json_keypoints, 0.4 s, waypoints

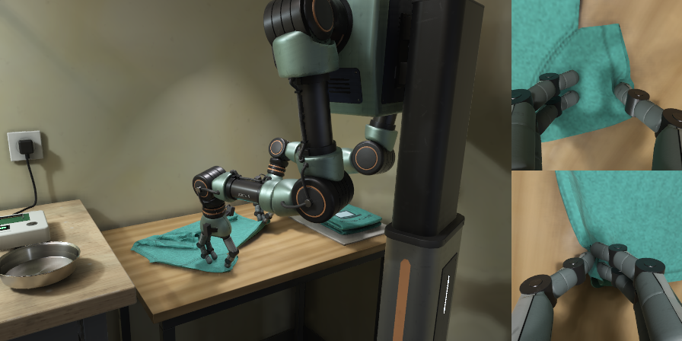R 435 -117 46, 5 34 -94, 100 -7 3, 0, tips 0 -10 146, 12 2 146, -12 4 146. L 365 154 19, 8 -18 -98, -99 -14 -6, 36, tips 0 27 145, 12 -26 147, -12 -26 147. Base. Camera -364 858 520, 63 -74 -24, -76 -65 1
{"right": {"points": [429.2, -158.7, 158.5, 425.1, -116.7, 45.8, 445.0, -118.1, 46.3], "thumb": [0.0, -9.6, 146.3], "index": [11.5, 2.1, 146.3], "middle": [-11.5, 4.4, 146.2]}, "left": {"points": [354.9, 175.6, 136.2, 337.4, 149.7, 17.0, 392.6, 157.4, 20.3], "thumb": [0.0, 27.1, 145.0], "index": [11.5, -25.8, 146.9], "middle": [-11.5, -25.9, 146.6]}, "base": [0.0, 0.0, 0.000]}

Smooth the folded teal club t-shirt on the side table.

{"right": {"points": [429.6, -158.6, 158.5, 425.4, -116.6, 45.7, 445.3, -118.0, 46.2], "thumb": [0.0, 21.5, 126.6], "index": [11.5, -19.6, 133.3], "middle": [-11.5, -17.6, 133.5]}, "left": {"points": [358.0, 175.8, 131.7, 348.8, 150.9, 13.0, 388.4, 156.5, 15.5], "thumb": [0.0, 19.6, 145.5], "index": [11.5, -15.4, 146.9], "middle": [-11.5, -18.0, 146.9]}, "base": [0.0, 0.1, 0.000]}
